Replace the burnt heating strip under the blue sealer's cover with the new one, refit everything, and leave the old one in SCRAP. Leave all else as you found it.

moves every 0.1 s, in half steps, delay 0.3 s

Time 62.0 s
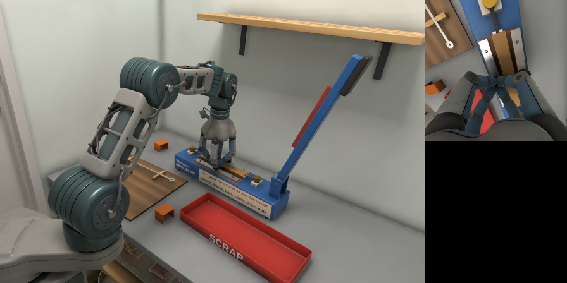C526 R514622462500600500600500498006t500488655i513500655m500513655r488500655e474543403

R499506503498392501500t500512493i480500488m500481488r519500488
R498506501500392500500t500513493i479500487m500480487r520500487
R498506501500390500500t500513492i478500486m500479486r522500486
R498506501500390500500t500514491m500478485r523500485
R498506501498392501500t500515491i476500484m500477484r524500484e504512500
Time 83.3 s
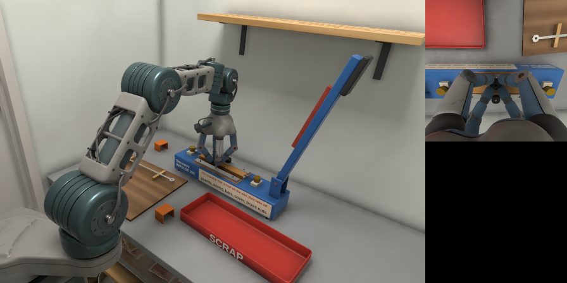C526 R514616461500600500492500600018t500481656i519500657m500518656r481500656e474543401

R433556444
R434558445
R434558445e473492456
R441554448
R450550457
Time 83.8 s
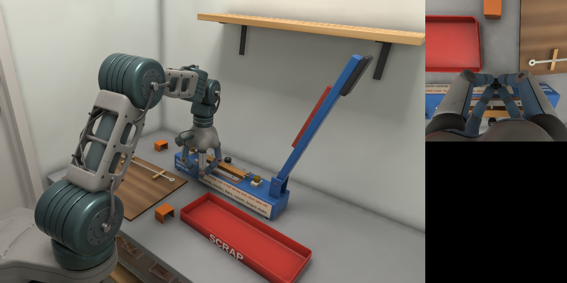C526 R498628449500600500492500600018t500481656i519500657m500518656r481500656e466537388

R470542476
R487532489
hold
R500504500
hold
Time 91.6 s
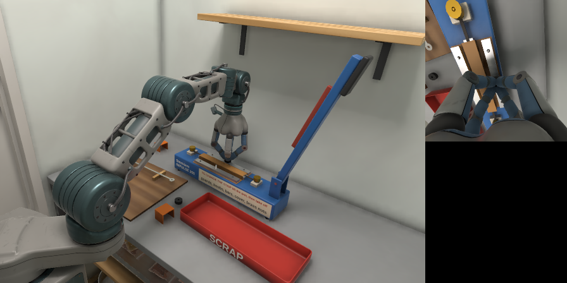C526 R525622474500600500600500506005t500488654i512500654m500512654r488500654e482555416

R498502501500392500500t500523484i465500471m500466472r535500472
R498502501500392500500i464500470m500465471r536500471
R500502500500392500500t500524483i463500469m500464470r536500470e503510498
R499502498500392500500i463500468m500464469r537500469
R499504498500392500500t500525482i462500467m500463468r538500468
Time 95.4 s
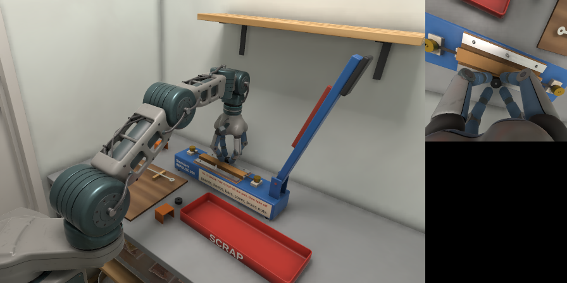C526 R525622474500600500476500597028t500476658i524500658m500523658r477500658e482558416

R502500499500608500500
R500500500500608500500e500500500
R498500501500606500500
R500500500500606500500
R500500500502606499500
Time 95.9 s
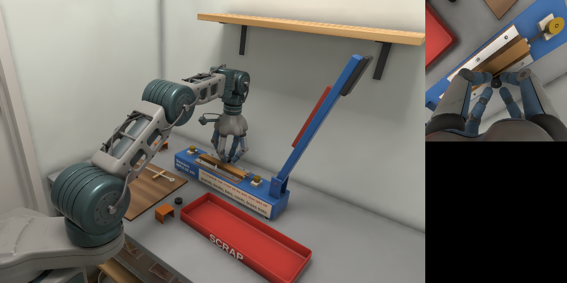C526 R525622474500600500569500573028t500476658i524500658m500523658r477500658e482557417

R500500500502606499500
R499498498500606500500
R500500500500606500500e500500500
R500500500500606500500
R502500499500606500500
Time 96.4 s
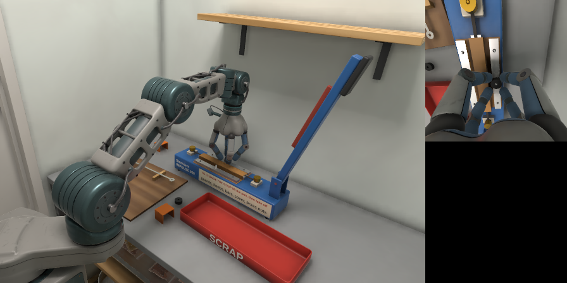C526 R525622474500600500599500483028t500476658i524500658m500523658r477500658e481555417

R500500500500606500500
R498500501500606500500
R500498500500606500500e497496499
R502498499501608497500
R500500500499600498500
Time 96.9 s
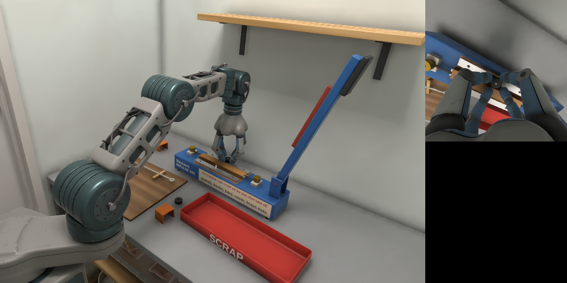C526 R525622474500600500540500408028t500476658i524500658m500523658r477500658e481554417

R498500501500562500500
R500500500500522500500
hold
hold
Rt500506500i493500500m500493500r507500500
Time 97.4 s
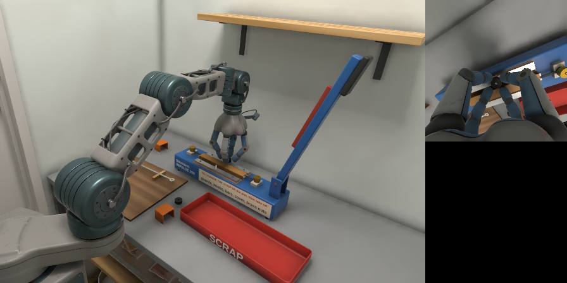C526 R525622474500600500464500407028t500476658i524500658m500523658r477500658e480553418

Rt500505500i496500499m500497499r503500499
Rt500508496i486500494m500487494r513500494
Rt500501500i494500500m500494500r506500500
Rt500501500i498500500m500499500r501500500
Rt500503499i496500498m500497498r503500498
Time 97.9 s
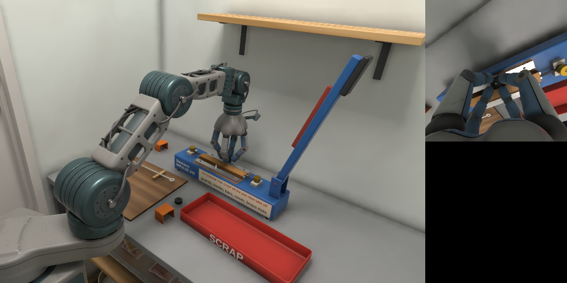C526 R525622474500600500464500407020t500480658i520500658m500519657r480500657e480553418

Rt500507498i493500496m500494497r506500497
Rt500506498i493500496m500494497
R498504501500494500500i494500497m500495498r506500498
R500504500500456500500t500504498i493500497m500493497r507500497
R500504500500416500500t500504498i492500496m500492496r508500496e507510496
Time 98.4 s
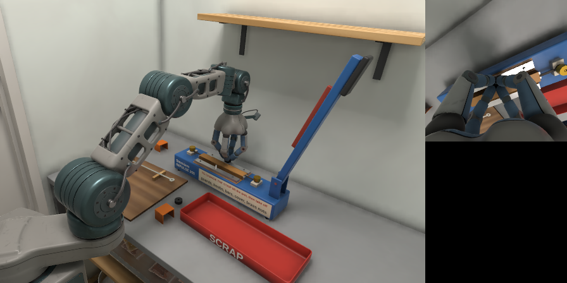C526 R525622474500600500464500407008t500486656i513500655m500513655r487500655e480552418

R500504500498396501500t500505497i491500495m500491495r509500495
R500504500498392501500t500506497i489500494m500490494r510500494
R500504500500392500500i488500494m500489494r511500494
R500504500501392502500t500507496i487500493m500488493r512500493e508510493
R500504500499392503500t500508496i486500492m500487492r514500492
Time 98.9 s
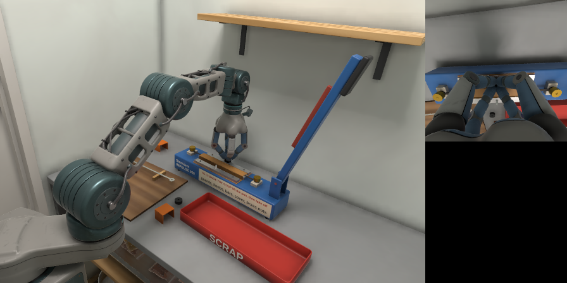C526 R525622474500600500524500403006t500487655i513500655m500513655r487500655e481554417

R498504501498392501500t500509495i485500491m500486491r515500491
R498504501500392500500i484500491m500484491r516500491
R500504500500392500500t500510494i483500490m500483490r517500490
R500504500498392501500t500511494i482500489m500482489r518500489e502512499
R500504500498392501500i481500488m500481488r519500488
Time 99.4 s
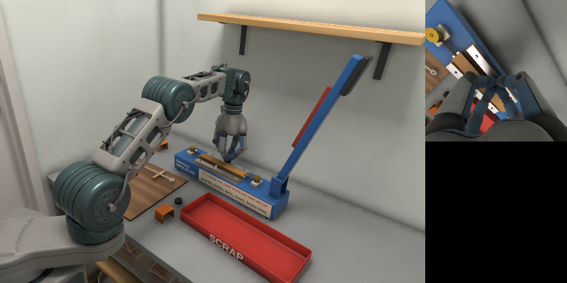C526 R525622474500600500594500467006t500487655i513500655m500513655r487500655e482555417

R500504500498392501500t500512493i480500487m500480487r520500487
R500504500500392500500t500513492i479500486r521500486e503508498
R500504500500392500500t500514492i478500486m500478486r522500486
R500504500498392501500i477500485m500477485r523500485
R500504500498392501500e503508501
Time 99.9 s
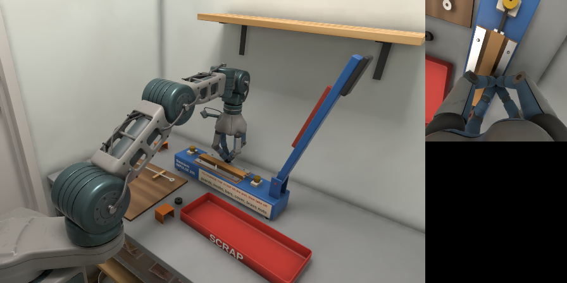C526 R525622474500600500580500561006t500487655i513500655m500513655r487500655e482557416

R500504500500392500500
R500504500500392500500
R500506500498392501500
R500506500498392501500
R500506500500392500500
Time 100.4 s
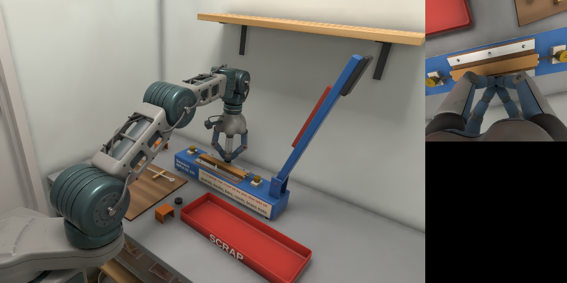C526 R525622474500600501493499600006t500487655i513500655m500513655r487500655e483558416

R500506500500392500500
R500506500500392500500
R500506500500392500500
R500506500500400500500
R500506500500436500500
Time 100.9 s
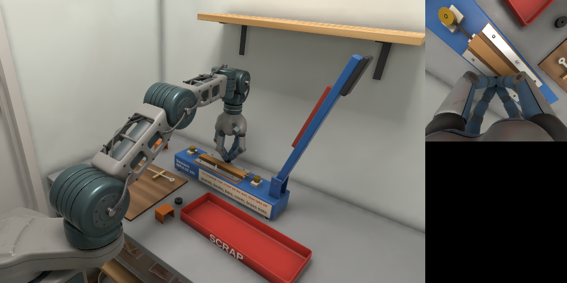C526 R525622474500600500412500548006t500487655i513500655m500513655r487500655e483559416

hold
hold
hold
Rt500512493i479500487m500480487r521500487
Rt500504497i491500494m500492494r509500494
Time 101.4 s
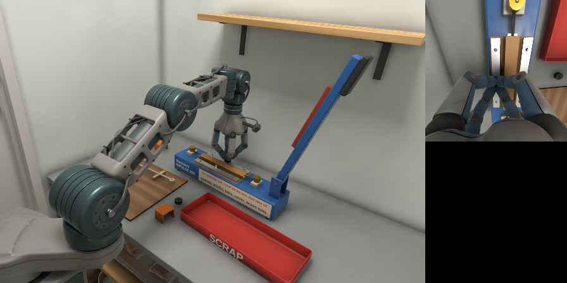C526 R525622474500600500400500493006t500487655i513500655m500513655r487500655e483560415

Rt500493501i506500501m500506501r495500501
R500504500t500489502i511500502m500511502r489500502
Rt500488503i513500503m500512503r488500503
Ri510500503m500508502r488500503
Rt500499501i503500501m500503501r496500501
hold
R500500500500522500500i499500500r502500500
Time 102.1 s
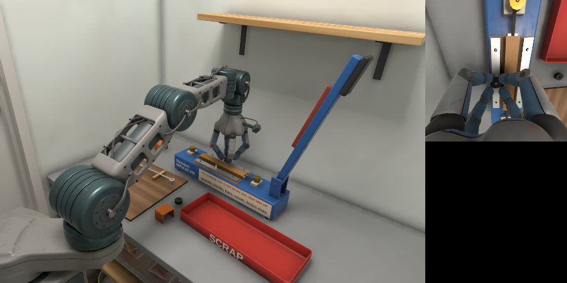C526 R525622474500600500400500493029t500475657i524500657m500523657r476500657e483560415

R500500500500564500500m500499500e499500503
R500500500500596500500r501500500
R500500500500606500500e501500502
R500498500500606500500
R500500500500606500500e501500502
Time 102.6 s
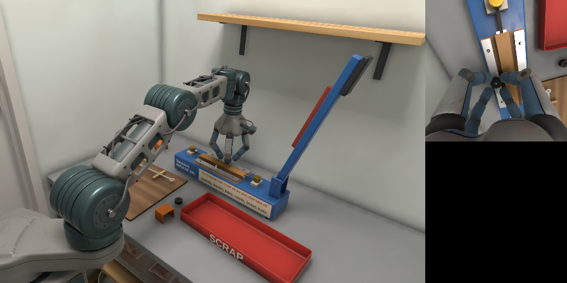C526 R525622474500600500406500533028t500476658i524500658m500524657r476500657e483559415

R498500501498606501500
R500500500498606501500e501504502
R500500500500606500500
R500500500500606500500
R500500500500606500500e499496498
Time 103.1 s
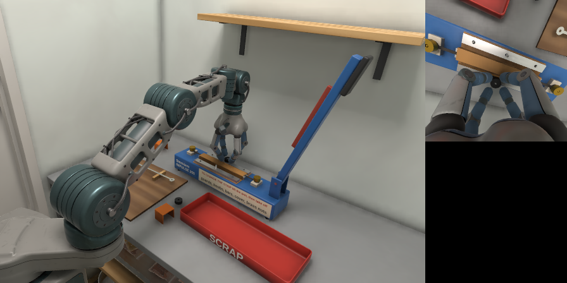C526 R525622474500600500476500597028t500476658i524500658m500523657r476500657e483559416

R500502500500606500500
R501500497500608500500e499496498
R500500500500608500500
R500500500500606500500e500496500
R500500500500606500500
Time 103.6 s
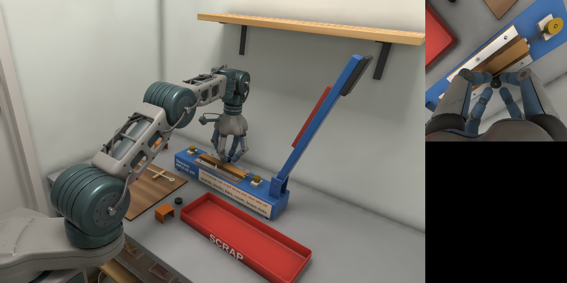C526 R525622474500600500568500573028t500476658i524500658m500523657r476500657e482558416

R500500500500606500500e500498500
R498500501500606500500
R500500500500606500500e499496498
R500498500500606500500
R502500499500606500500e500496500
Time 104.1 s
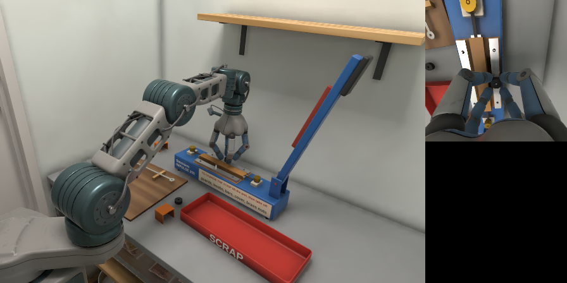C526 R525622474500600500599500483028t500476658i524500658m500523657r476500657e482557416

R500500500499606498500
R500498500499606498500
R498498501500606500500
R500500500500606500500e499498498
R500500500500606500500
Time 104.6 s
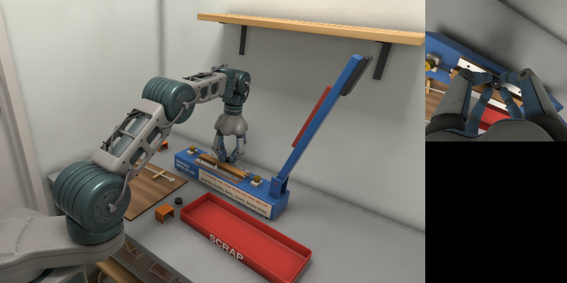C526 R525622474500600500540500408028t500476658i524500658m500523657r476500657e481555417

R500500500500584500500
R500500500500542500500
hold
hold
hold
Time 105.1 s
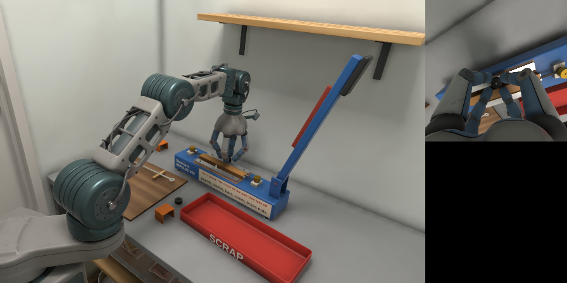C526 R525622474500600500464500407028t500476658i524500658m500523657r476500657e481554417

Rt500512500i488500500m500489500r512500500
Rt500505498i493500497m500494497r507500497
Rt500504500i496500500m500497500r503500500
Rt500506497i493500497m500494497r507500497
Rt500507498i492500497m500493498
hold
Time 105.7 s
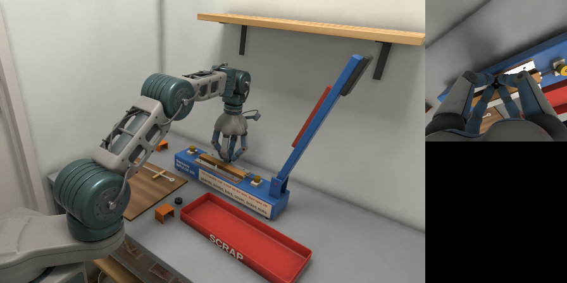C526 R525622474500600500464500407017t500482657i518500657m500518656r482500657e481554417

Rr505500497
Rt500503498i495500498m500496498r505500498
R499504498500476500500t500504498i494500497m500495497r505500497
R499504498500434500500t500504498i493500497m500494497r506500497
R500504500500404500500t500504498i492500496m500493496r507500496
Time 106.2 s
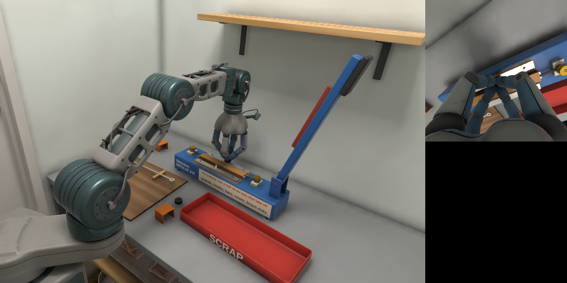C526 R525622474500600500464500407006t500487656i513500655m500513655r488500655e481554417

R500504500500394500500t500505498i492500496m500492496r508500496e505512497
R500504500500392500500t500506497i490500495m500491495r510500495
R500504500498392501500t500507497i489500494m500490495r511500494
R500504500498392501500t500507496i488500493m500489494r512500493
R500504500500392500500t500508496i487500493m500488493r513500493
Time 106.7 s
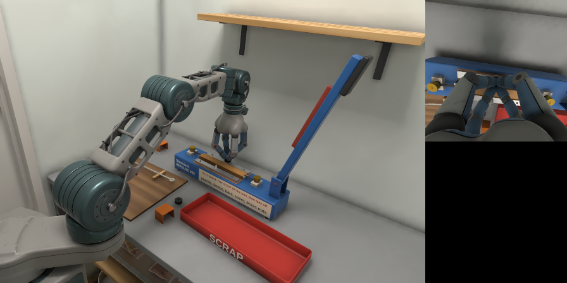C526 R525622474500600500542500409005t500488655i512500655m500512655r488500655e482555416

R500504500500392500500t500509495i486500492m500486492r514500492e502510496
R500504500500392500500i485500491r515500491
R500504500498392501500t500510494i484500490m500484491r516500490
R500504500498392501500t500511494i483500489m500483490r517500489
R500504500500392500500i482500489m500482489r518500489
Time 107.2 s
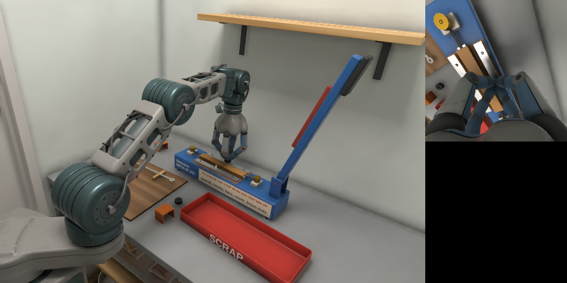C526 R525621474500600500599500486005t500488655i512500655m500512655r488500655e482557416

R500504500500392500500t500512493i481500488m500481488r519500488e501510497
R500504500500392500500t500513492i480500487m500480487r521500487
R500504500498392501500t500514492i479500486m500479487r522500486
R500504500498392501500t500515491i478500485m500478485r523500485
R500504500500392500500
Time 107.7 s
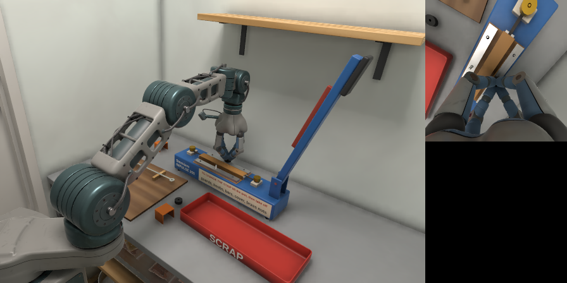C526 R525621474500600500566500575005t500488655i512500655m500512655r488500655e482558416

R500504500500392500500
R500504500500392500500e503512498
R500504500500392500500
R500504500500392500500
R500506500498392501500e499502503
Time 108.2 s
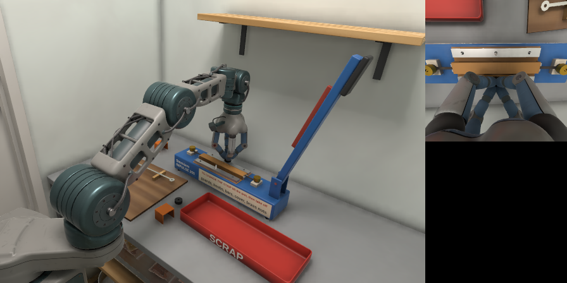C526 R525621474500600500473500596005t500488655i512500655m500512655r488500655e483559416

R500506500500392500500
R500506500500394500500
R500506500500392500500e500502500
R500506500500416500500
R498506501500458500500
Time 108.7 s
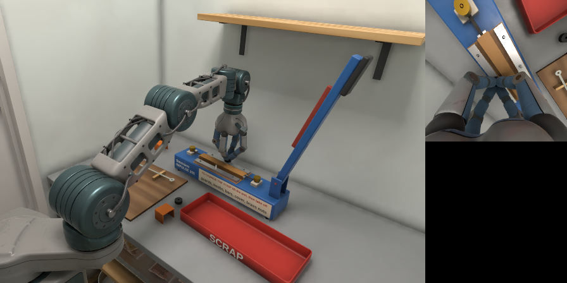C526 R525621474500600500405500530005t500488655i512500655m500512655r488500655e483561415

hold
hold
hold
Rt500513493i480500487m500480488r520500487
R500504500t500503497i492500494m500492495r508500494
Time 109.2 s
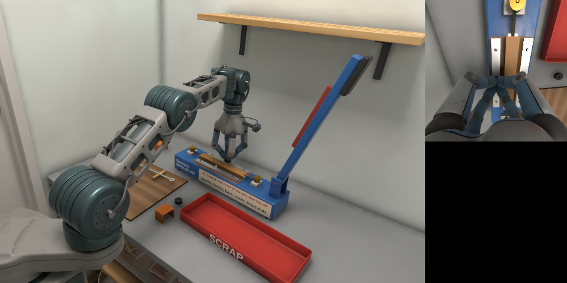C526 R525621474500600500400500493005t500488655i512500655m500512655r488500655e483560415

Rt500492501i506500501m500506501r494500501
Rt500488503i512500503m500511503r489500503
Rt500488503m500512503r488500503
Rt500494502i510500503
Rt500499500i504500501
Ri501500500m500501500r499500500
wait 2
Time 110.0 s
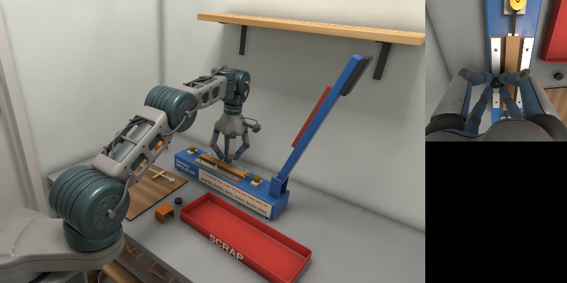C526 R525622474500600500400500492028t500476658i524500658m500523657r477500657e483560415

R500500500500524500500e496484505
R500500500500566500500
R498498501500594500500
R500498500500604500500e501498502
R502500499500606500500
R500502500500608500500
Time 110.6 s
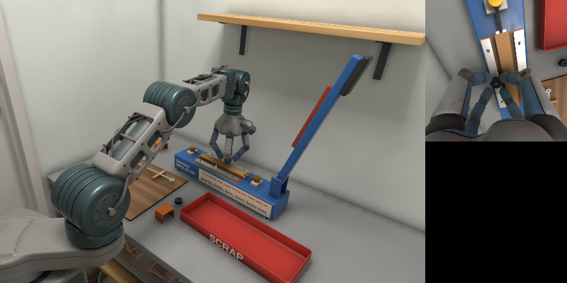C526 R525622474500600500406500533028t500476657i524500658m500524657r476500657e482557416

R498500501500608500500
R500500500500606500500e501502502
R502500499500606500500
R501500497500606500500
R498498501500606500500
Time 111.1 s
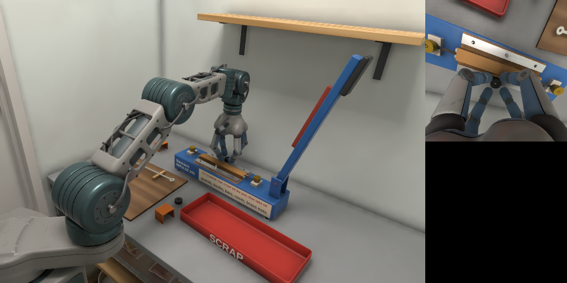C526 R525622474500600500476500597028t500476657i524500658m500524657r476500657e482556416

R499498503500606500500
R500500500500606500500
R502500499500606500500
R500500500500606500500e500498500
R500500500500606500500
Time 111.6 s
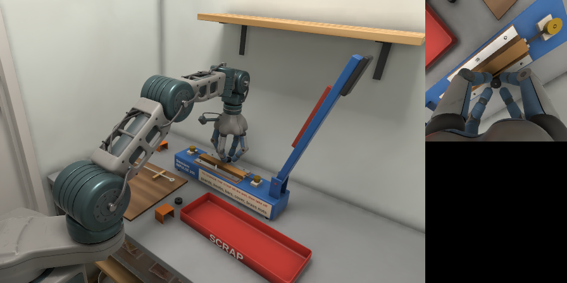C526 R525622474500600500568500573028t500476657i524500658m500524657r476500657e481554417

R499500498500606500500
R500500500500606500500
R498500501500606500500
R500500500502608499500e499496498
R500500500502606499500
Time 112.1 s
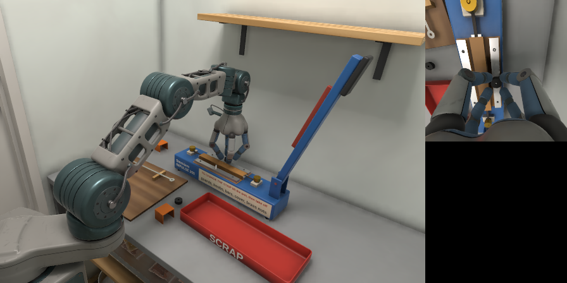C526 R525622474500600499599500483028t500476657i524500658m500524657r476500657e481553418

R502500499500606500500
R500500500500606500500
R498500501500606500500
R500498500500606500500
R500500500500606500500e499498503
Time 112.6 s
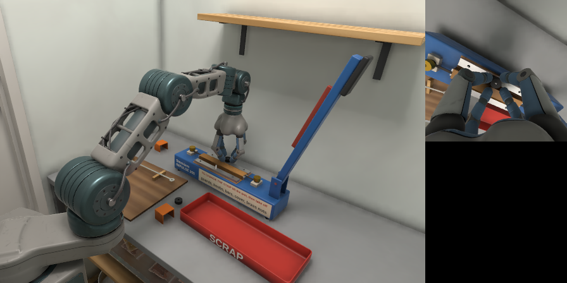C526 R525622474500600500540500408028t500476657i524500658m500524657r476500657e480551418

R500500500499584498500
R501500497500542500500
R500500500500510500500
R500500500
hold
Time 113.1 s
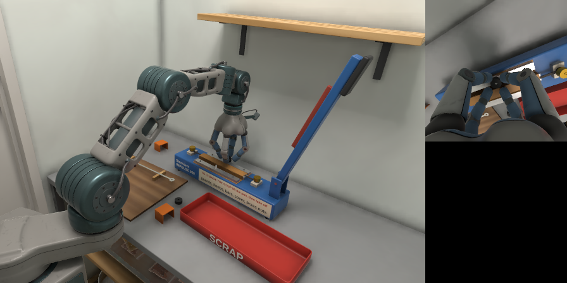C526 R525622474500600500464500407028t500476657i524500658m500524657r476500657e479550419

hold
Rt500512500i488500500m500489500r511500500
hold
Rt500503500i497500499m500497500r503500500
Rt500502496i494500495m500495496r504500496
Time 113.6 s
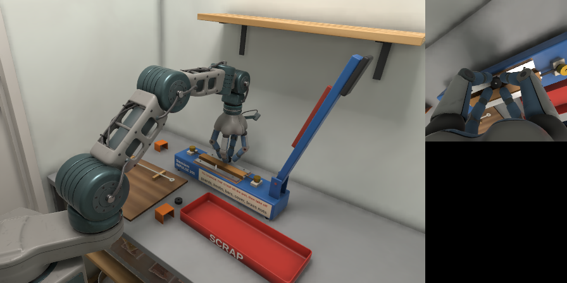C526 R525622474500600500464500407023t500479658i522500658m500522657r478500657e479550419

Ri493500494m500495495
Ri494500496
R500500500500476500500i497500498m500498498r502500499
R500502500500434500500t500502500i496500499m500497499r503500499
R500502500500404500500t500503499i496500498m500497499r504500498
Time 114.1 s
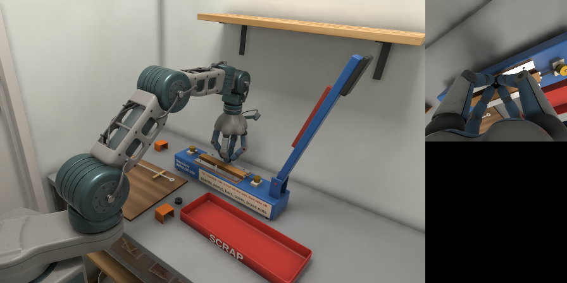C526 R525622474500600500464500407013t500483655i515500655m500516655r484500655e479550419

R498502501500394500500t500503499i495500498m500496498r505500498
R498502501498394501500t500503499i495500498m500496498r505500498
R500502500498394501500t500503499i494500498m500495498r505500498e507514496
R500502500500394500500t500504498i493500496m500494497r506500497
R500502500501392502500i492500496m500493497r507500496
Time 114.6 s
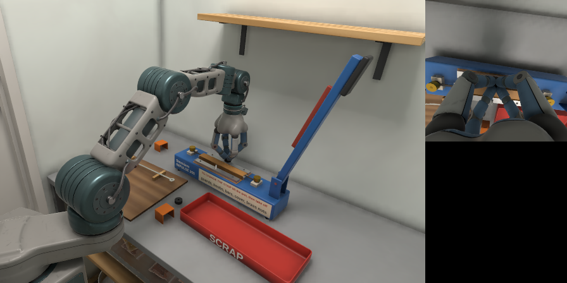C526 R525622474500600500543500410007t500486655i513500654m500513653r487500654e479551419

R500502500498392501500t500504498i491500495m500492496r508500496
R500502500498394501500i490500494m500491495r509500495
R500502500500394500500t500505497i489500493m500490494r510500494
R500502500500394500500t500506497i488500493m500488494r512500494e504510495
R500502500500394500500i486500493m500487493r513500493
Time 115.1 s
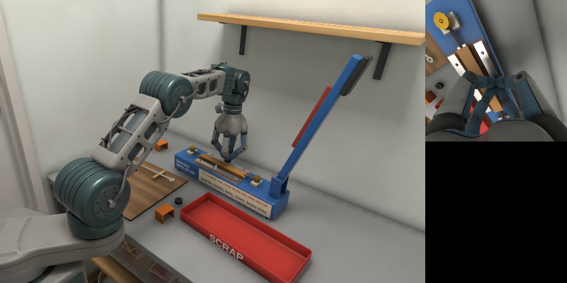C526 R525622474500600500599500486006t500487654i512500654m500512654r487500654e480553418

R500502500498394501500t500507496i485500492m500486492r514500492
R500502500498392501500t500508496i484500491m500485491r515500491
R500504500498392501500t500509495i483500489m500484490r516500490e505514497
R500504500500394500500i482500489m500483490r517500490
R500504500500394500500t500510494i481500488m500482489r518500489
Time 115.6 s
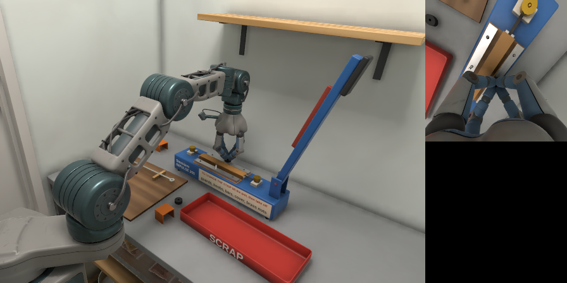C526 R525622474500600500565500576006t500488654i512500654m500512654r487500654e481554417

R500504500498394501500t500511494i480500487m500481488r519500488
R500504500498394501500t500512493i479500486m500480487r520500487e501510502
R500504500500394500500
R500504500500392500500
R500504500500392500500e503508498
